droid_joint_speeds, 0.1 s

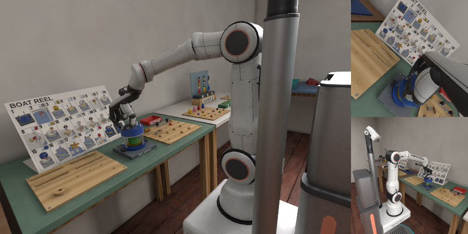R joints -6 -5 110 -5 42 -22, 608 86 119, 3 -2 -100, 97 22 2, 12, tips 24 43 154, 25 89 157, 9 63 95, -14 59 83, -31 57 75. Torso joints 365. Base. Camera -160 533 426, 66 -69 -30, -74 -67 -8

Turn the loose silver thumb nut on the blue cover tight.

[0.00, 0.00, 0.00, 0.00, 0.00, 0.00, 0.91, 0.000, 0.000, 0.000, 0.000, 0.000, 0.000, 0.000, -0.007, 0.039, -0.009, 0.012, 0.036, 0.000, 0.000, 0.000, 0.000, 0.000, 0.000, 0.00]
